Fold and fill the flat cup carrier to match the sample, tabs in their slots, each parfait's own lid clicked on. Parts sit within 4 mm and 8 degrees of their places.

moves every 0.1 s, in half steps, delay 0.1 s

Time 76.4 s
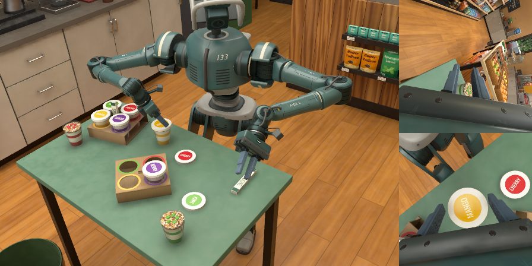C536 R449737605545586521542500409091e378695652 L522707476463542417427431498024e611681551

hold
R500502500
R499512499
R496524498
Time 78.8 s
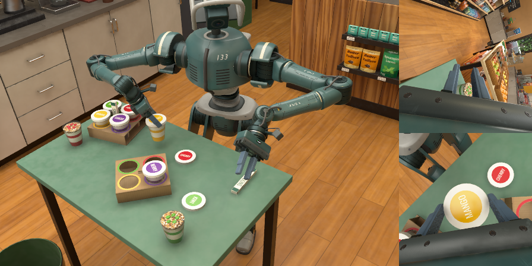C536 R443731595548587514529500404086e378692651 L522707476463542417427431498024e611681551

R455464421500536500500
R455466421500536500500
R455470421500538500500
R454482420499538499500
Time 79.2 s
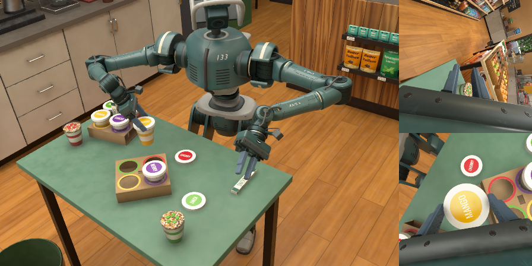C536 R433724578550587502502501400086e378691645 L522707476463542417427431498024e611681551

R454494420497536500500
R454504420499536501500e506494466
R454508420500538500500e506492469
R452508421500538500500e508496468
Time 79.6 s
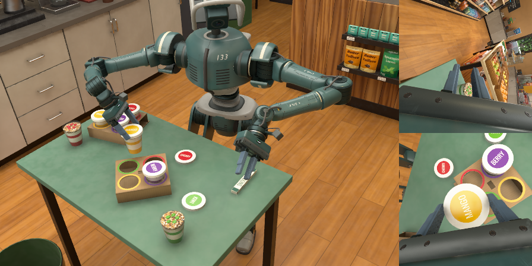C536 R423722561549587488474500403086e379690639 L522707476463542417427431498024e611681551

R452508421499536501500
R455508424499534501500
R459508431500532500500
R467506448500526500500
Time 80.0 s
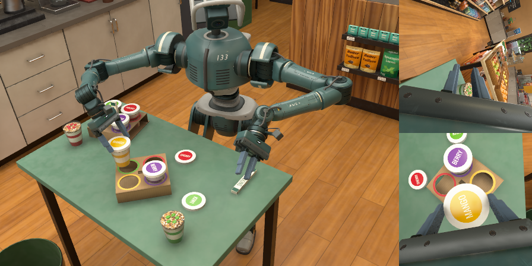C536 R413724544543587475450500414086e381690631 L522707475463542417427431498024e611681551

R478504466499516501500
R490500484499508501500
hold
R500498500
